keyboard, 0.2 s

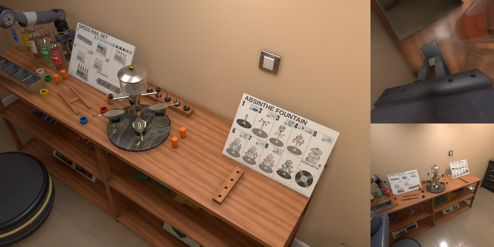R -684 1237 1851, 17 97 -16, -71 1 -70, 15. Base. Camera 1290, 0 71 71, 100 0 0

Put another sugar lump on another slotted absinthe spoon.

> a1 r35 x5
